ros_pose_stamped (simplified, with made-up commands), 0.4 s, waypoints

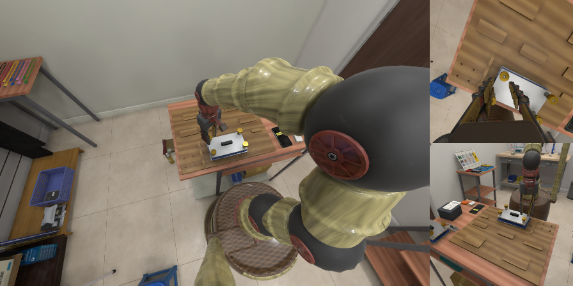R 410 120 126, 0 0 -100, 53 -85 0, 38. Camera 38 179 760, 46 -10 -88, -21 -98 0
pose: {position: {x: 0.4098, y: 0.1205, z: 0.1259}, orientation: {x: -0.961, y: -0.276, z: 0.000, w: 0.001}}
gripper: {position: 0.0379}

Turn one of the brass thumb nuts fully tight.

pose: {position: {x: 0.3843, y: 0.1208, z: 0.1259}, orientation: {x: -0.770, y: -0.638, z: 0.000, w: 0.000}}
